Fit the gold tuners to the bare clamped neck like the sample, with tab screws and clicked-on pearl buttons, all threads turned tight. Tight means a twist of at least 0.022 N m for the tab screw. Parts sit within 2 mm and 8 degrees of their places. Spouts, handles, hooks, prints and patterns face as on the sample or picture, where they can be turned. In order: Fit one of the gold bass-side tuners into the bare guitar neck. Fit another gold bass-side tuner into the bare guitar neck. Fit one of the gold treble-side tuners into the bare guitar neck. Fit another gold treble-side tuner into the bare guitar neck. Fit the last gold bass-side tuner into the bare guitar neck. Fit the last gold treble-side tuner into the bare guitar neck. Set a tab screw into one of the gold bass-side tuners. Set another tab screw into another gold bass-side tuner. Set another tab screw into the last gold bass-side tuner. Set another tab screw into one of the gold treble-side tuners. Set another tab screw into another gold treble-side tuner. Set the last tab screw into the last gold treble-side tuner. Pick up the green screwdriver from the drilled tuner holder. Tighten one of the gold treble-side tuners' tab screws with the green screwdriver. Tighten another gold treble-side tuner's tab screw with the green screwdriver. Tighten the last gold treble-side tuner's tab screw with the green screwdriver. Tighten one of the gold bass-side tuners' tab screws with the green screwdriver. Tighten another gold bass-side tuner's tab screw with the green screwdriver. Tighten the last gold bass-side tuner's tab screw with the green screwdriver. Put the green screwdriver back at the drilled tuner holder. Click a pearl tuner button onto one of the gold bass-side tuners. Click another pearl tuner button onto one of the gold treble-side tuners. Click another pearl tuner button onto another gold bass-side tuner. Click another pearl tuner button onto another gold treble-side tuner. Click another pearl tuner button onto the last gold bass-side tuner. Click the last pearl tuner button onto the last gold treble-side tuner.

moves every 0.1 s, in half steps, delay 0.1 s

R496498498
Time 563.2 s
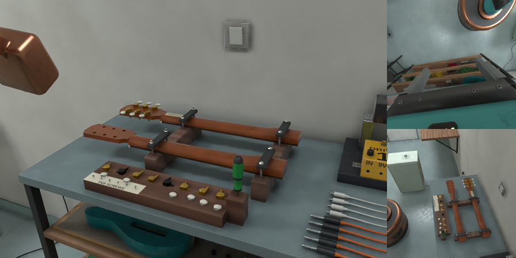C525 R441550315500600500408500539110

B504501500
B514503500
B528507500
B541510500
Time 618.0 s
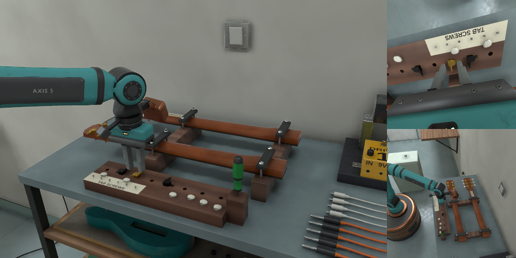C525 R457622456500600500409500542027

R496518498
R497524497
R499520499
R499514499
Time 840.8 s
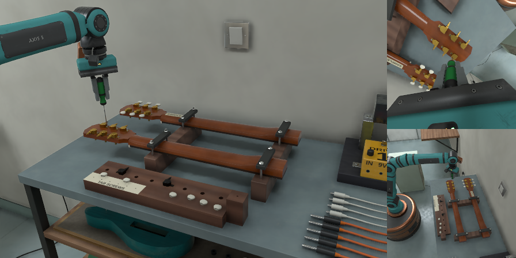C525 R426591511500600500402500479020

R499500499499630499500
R499500499499630499500
R497500497499630499500
R497500497500630500500
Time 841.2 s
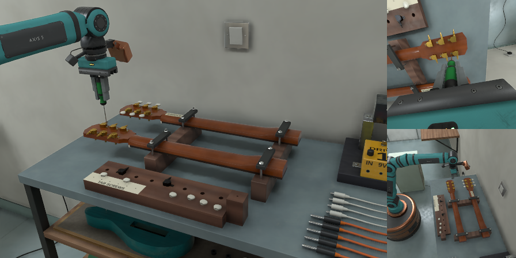C525 R426591511500600500419500559020

R497500497499630499500
R497500497499630499500
R496500498497628500500
R497500497499628501500
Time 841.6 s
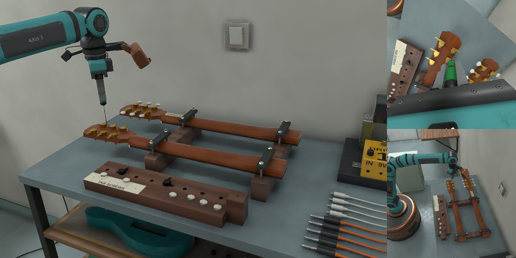C525 R426591511500600500489500599020

R497500497499628501500
R497500497499630501500
R496500498499630501500
R496500498499630501500
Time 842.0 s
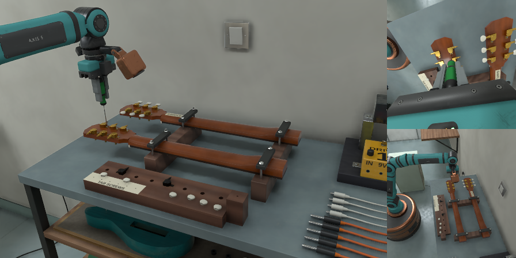C525 R426591511500600500566500575020

R497500500499628501500
R497500500499626501500
R497500500499614501500
R496500498499596501500
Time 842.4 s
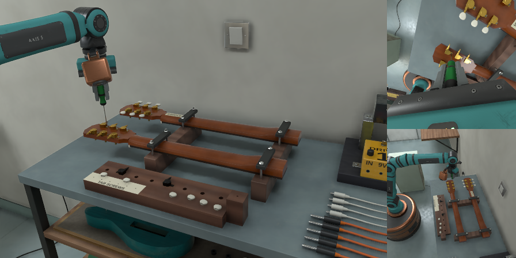C525 R426591511500600500600500504020

R496494498501560501500
R497488497501522501500
R499488499500474503500
R499492499499436501500
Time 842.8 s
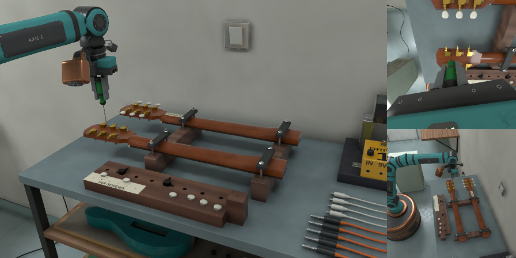C525 R425590511499600500599501484020

R497496500500404500500
R497496500501386499500
R499496499501376499500
R499496499501372499500
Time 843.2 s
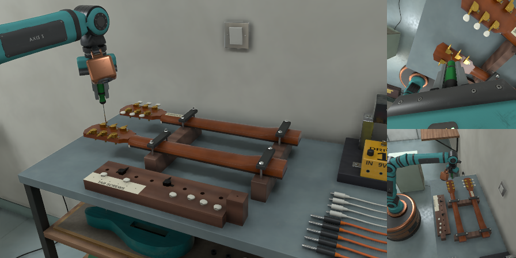C525 R426590511499600500587501550020

R499498499500370500500
R497496500501370499500
R497498500501370499500
R497496500501372499500
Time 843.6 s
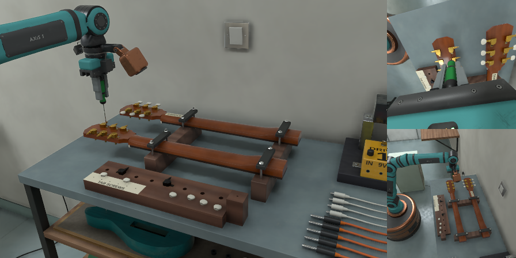C525 R426590511500600499521501598020

R497496497501372499500
R499496499500372500500
R497498500500370500500
R497498500500370500500
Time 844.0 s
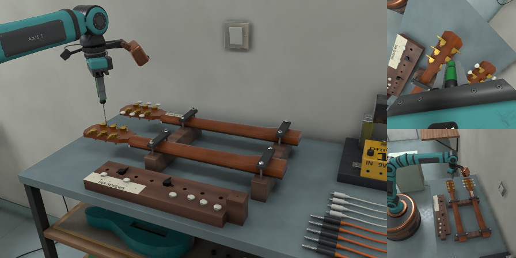C525 R426590512501600499442501582020

R496498498501370501500
R497496497501372501500
R499496499501372501500
R497498500500372500500
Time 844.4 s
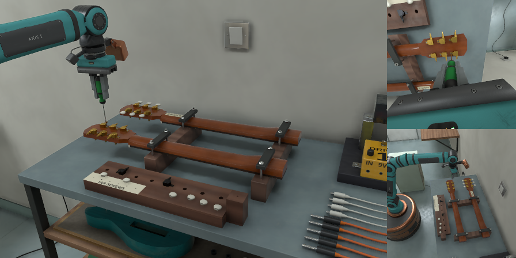C525 R425590512501600500401501512020

R497498500500370500500
R496498498500370500500
R497496497500370500500
R499496499500372500500
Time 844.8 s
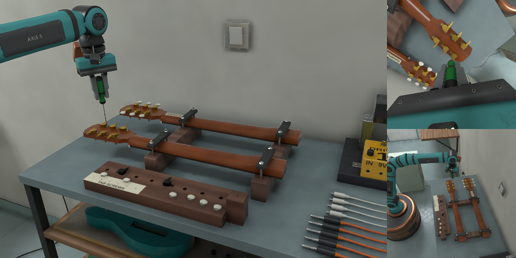C525 R425590512501600501424501435020

R499498499500372500500
R497498500499372501500
R496498498499370501500
R496496498500372500500
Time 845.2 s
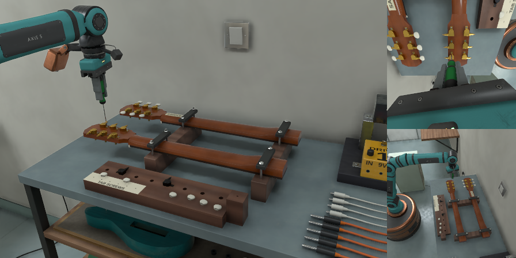C525 R425590512500600501497501400020

R499498499500386500500
R499496499499406499500
R499498499499440499500
hold
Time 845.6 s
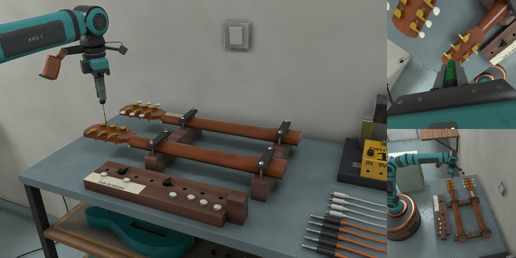C525 R425590512500600500556501417020

hold
hold
hold
R500498497
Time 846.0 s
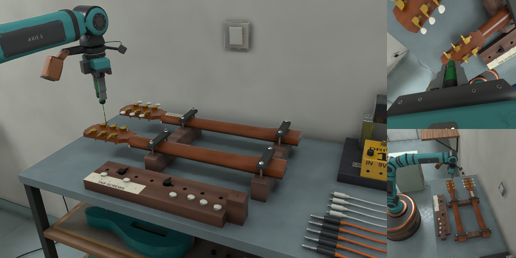C525 R425590512500600500558500419020

R502500496
R502504496
R500506497
R499504499
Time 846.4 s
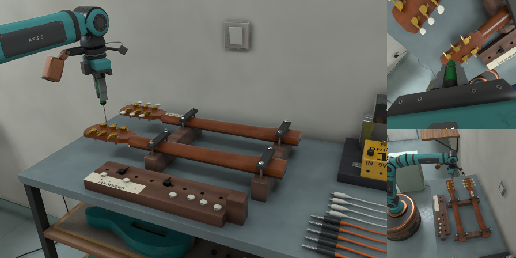C525 R426591511500600500558500419020

hold
hold
R497500500500530500500
R497500500500564500500
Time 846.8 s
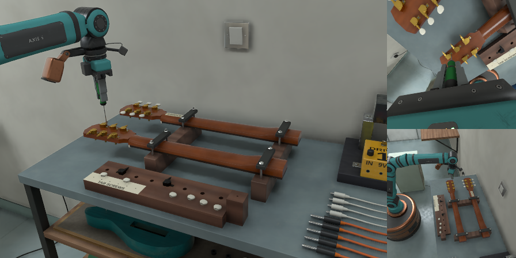C525 R426591511500600500554500416020

R497500500500598500500
R497500500500618500500
R497500500501628501500
R497500500503630500500
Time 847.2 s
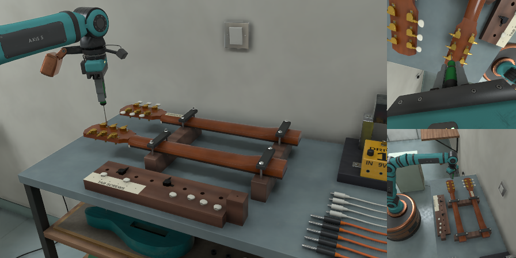C525 R425591511500600500488500401020

R499500499501630499500
R499500499501630499500
R499500499500630500500
R499500499500630500500
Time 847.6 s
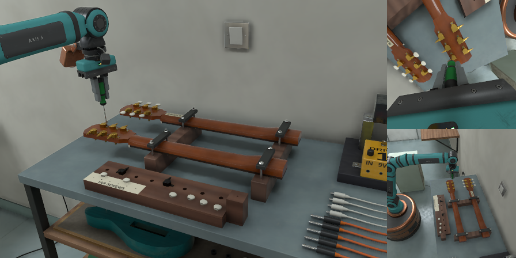C525 R425591511500600500419500442020

R499500499500630500500
R499500499501630499500
R497500497500630497500
R497500497499630499500
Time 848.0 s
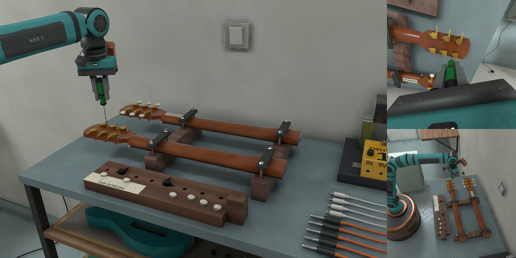C525 R426591511500600500402500521020

R499500499499630499500
R499500499500630500500
R497500497500628500500
R497500497499628499500
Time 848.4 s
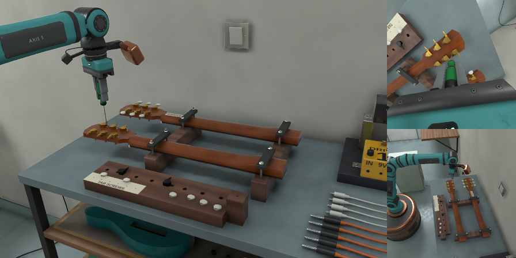C525 R426591511500600500450500587020

R497500497497630500500
R497500497499630501500
R497500497499630501500
R496500498499630501500
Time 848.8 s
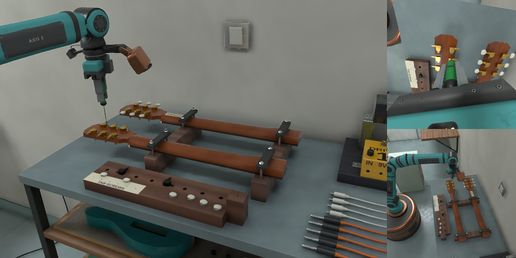C525 R426591511500600500530500595020

R496500498499630501500
R496500498499628501500
R496500498499628501500
R497500500499626501500
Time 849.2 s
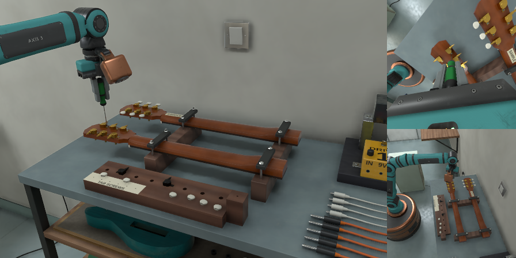C525 R426591511500600500591499542020

R497500500499614501500
R497500500500596503500
R497494497500560503500
R497488497501522501500
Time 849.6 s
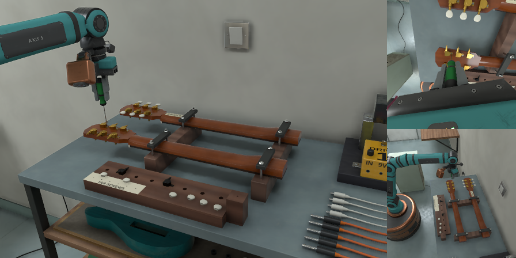C525 R426591511500600500598500480020

R496488498500474500500
R497490500500436500500
R497496500500404500500
R499496499500386500500
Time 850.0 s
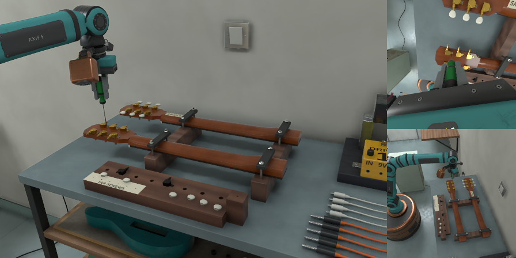C525 R425590511499600500599501513020

R499496499501376499500
R499496499501372499500
R499498499501370499500
R499498499500370500500
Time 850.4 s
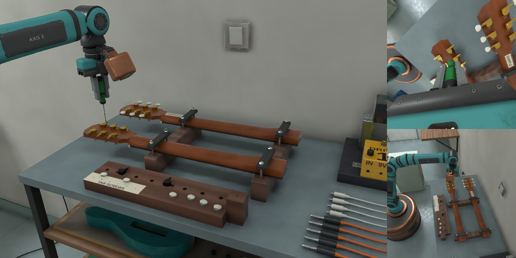C525 R426590511499600499559501581020

R497496500501372499500
R497496500501372499500
R496496498501372499500
R499498499500370500500
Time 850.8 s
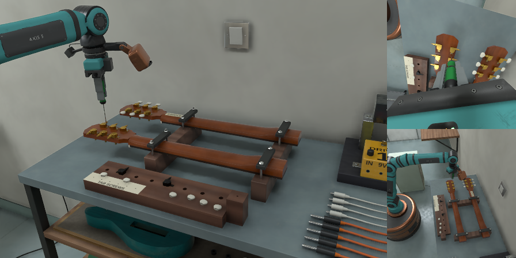C525 R425590511500600499480501598020

R497498500500370500500
R497498500500370500500
R496496498500372500500
R497496497501372501500
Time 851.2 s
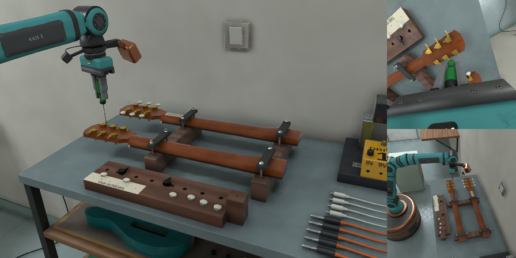C525 R425590512501600499414501551020

R499498499501372501500
R499498499501370501500
R497498500500370500500
R497496500500370500500
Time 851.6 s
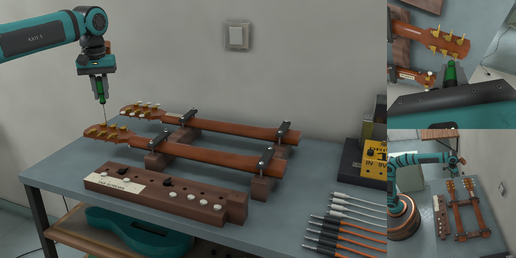C525 R425590512501600500404501471020

R497498500500372500500
R497498497500372500500
R497498497500372500500
R497496497499370501500
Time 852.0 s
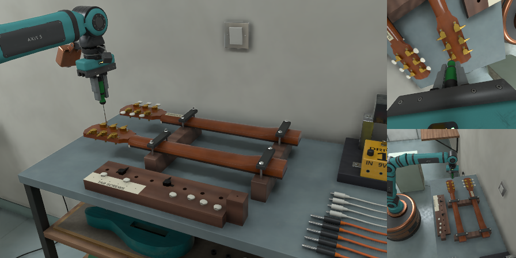C525 R425590512500600501457501410020

R497496500499370501500
R497498500499374499500
R497498500499386499500
R497496497499404499500
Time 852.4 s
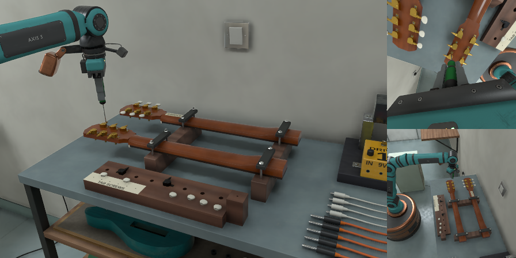C525 R425590512500600501535501406020

R499496499500440500500
hold
R499498499500494500500
hold
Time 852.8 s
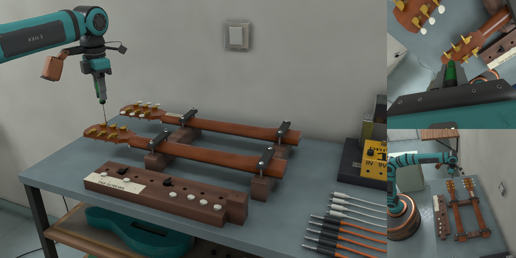C525 R425590512500600501558501419020

hold
R499498496
R502500496
R502504496
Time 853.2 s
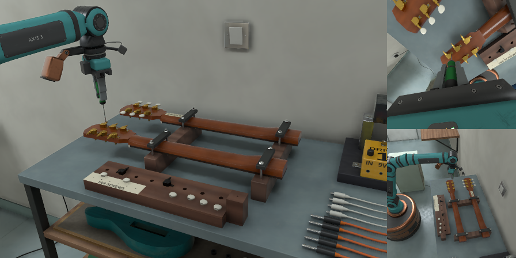C525 R425590511500600500558501419020

R500506497
R499506499
hold
hold
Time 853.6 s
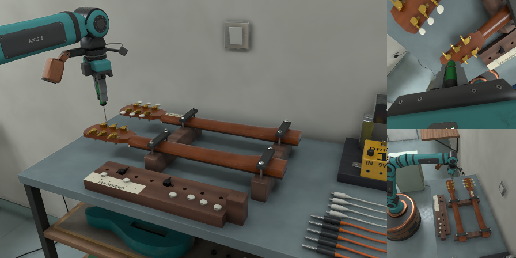C525 R426591511500600501558501419020

R497500500500530500500
R496500501500564500500
R496500501500598500500
R497500500500618500500
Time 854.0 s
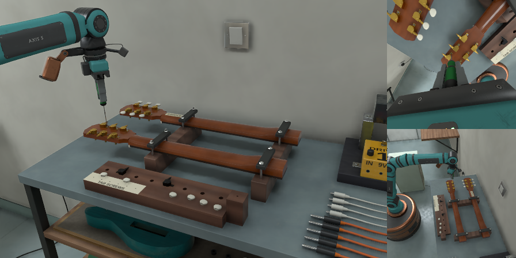C525 R425591511500600500528500404020

R497500500501628501500
R499500499501630501500
R499502499501630499500
R499502499501630499500
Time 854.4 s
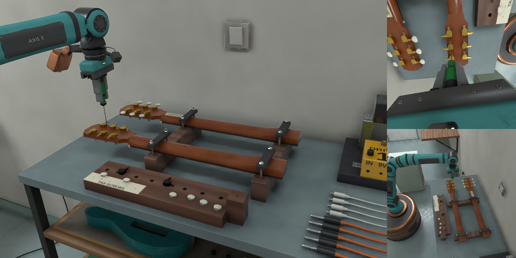C525 R426591511500600500449500414020

R499500499500630500500
R499502499500630500500
R499502499500630500500
R499502499500630497500
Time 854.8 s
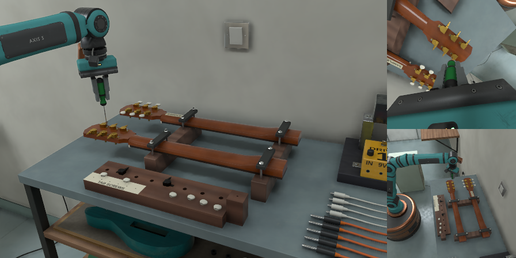C525 R426591512500600500402500479020

R499504499499630499500
R499506499499630499500
R499508499500630500500
R497508497499630499500
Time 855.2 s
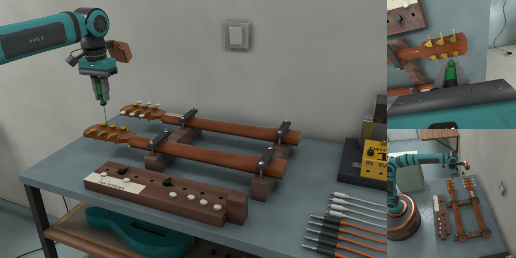C525 R426591511500600500419500558020

R497510497499630499500
R499512499497630500500
R499512499499630501500
R499514499499632501500
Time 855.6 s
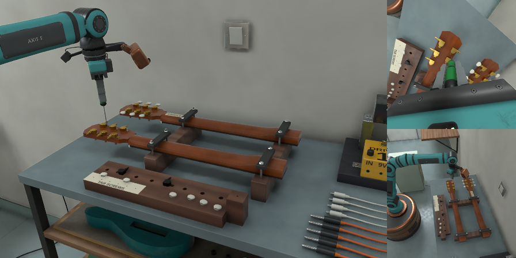C525 R426591511500600501488499599020

R497514497499630501500
R496514498499630501500
R497514500497630503500
R497514500497632503500
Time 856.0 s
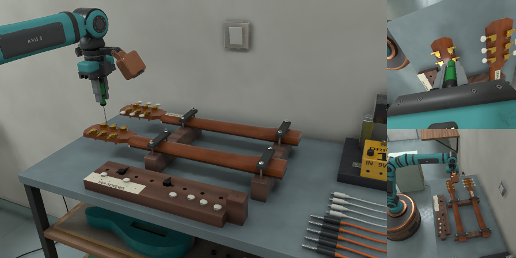C525 R426591511501600501565499576020

R497514500497632503500
R497514500500630503500
R497514500500618503500
R499514499500598503500
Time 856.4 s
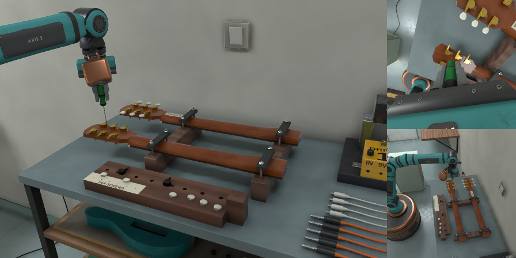C525 R425591511501600500600499505020

R497514500500562503500
R499514499500530503500
hold
hold
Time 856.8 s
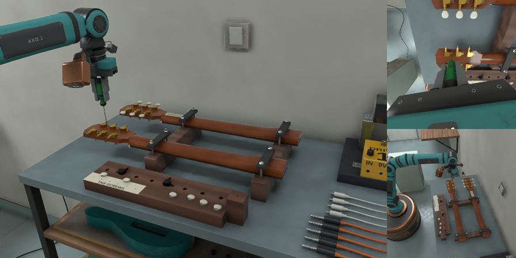C525 R426591511500600501598500479020

R497514500
hold
R497510500
R497492500
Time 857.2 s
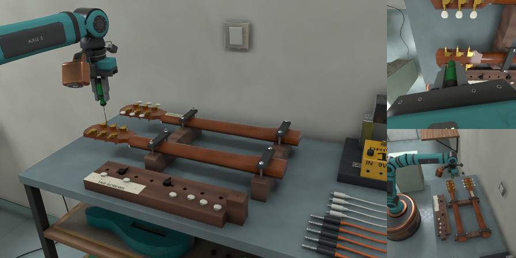C525 R426591511500600500598500479020

R497474500499494501500
R497470497500454500500
R500478494500410500500
R503492494500382500500
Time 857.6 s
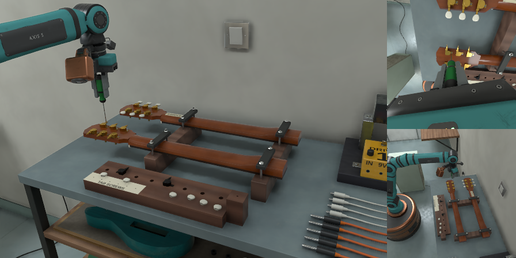C525 R426588511499600500600501504020

R503498497500374500500
R502498496501372499500
R502496496501370499500
R502496496501370499500
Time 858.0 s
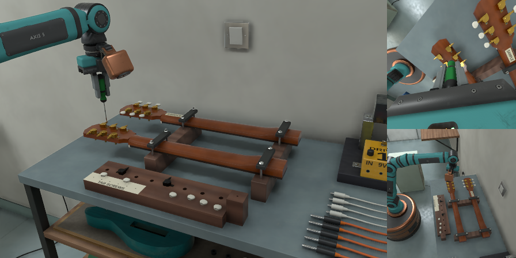C525 R427588511500600499565501576020

R501496499500370500500
R503498497500372500500
R502498496501372499500
R502496496503372500500
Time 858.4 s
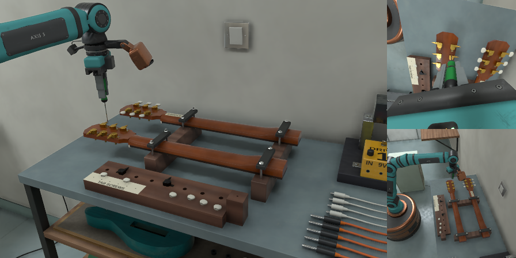C525 R427588510500600499488501599020

R502496496503370500500
R503496497500370500500
R503498497500370500500
R502498496500372500500
